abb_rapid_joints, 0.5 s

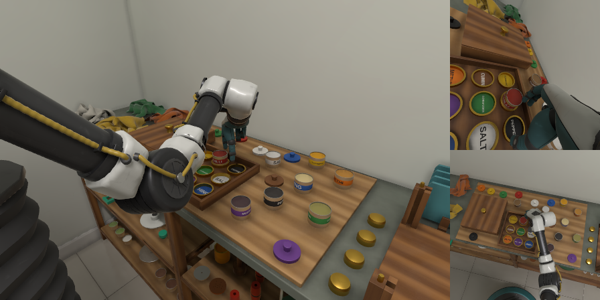R joints 28 23 80 37 -75 -24, 570 -356 94, 0 0 -100, 94 35 0, 67, tips 15 6 124, 24 88 125, 6 88 125, -10 41 64, -22 39 57. Torso joints 400. Base. Camera -118 -500 456, 87 20 -45, 21 -98 -3
MoveAbsJ [28.2,23.3,80.3,36.8,-74.7,-24.1], vmax, fine, tool0;
g_MoveTo 67.2;
Set_thumb [15.3,5.5,124.4];
Set_index [23.7,87.8,125.3];
Set_middle [6.1,87.7,125.5];
Set_ring [-10.0,40.6,63.5];
Set_little [-21.9,38.9,56.9];
Set_torso [399.7];
Set_base [0.0,0.0,0.0];

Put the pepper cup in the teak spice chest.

MoveAbsJ [10.4,44.4,92.5,54.7,-65.7,-16.6], vmax, fine, tool0;
g_MoveTo 67.3;
Set_thumb [15.4,5.3,124.4];
Set_index [23.6,87.3,125.3];
Set_middle [6.0,87.6,125.4];
Set_ring [-10.0,40.5,66.1];
Set_little [-20.7,38.7,59.7];
Set_base [-0.1,-0.1,0.0];
